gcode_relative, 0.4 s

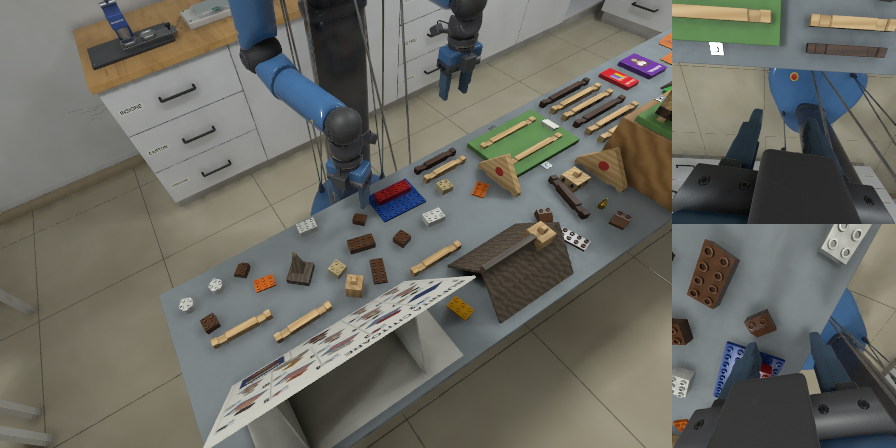R 305 -157 58, 0 1 -100, -79 -61 0, 59. L 165 213 151, 0 0 -100, 0 -100 0, 50. Base. Camera 864 -356 750, -58 15 -80, 39 92 -11

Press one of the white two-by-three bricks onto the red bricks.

T1 G91 G1 X-0.6 Y-32.8 Z2.5 A0.0 B0.0 C16.4 S59.5
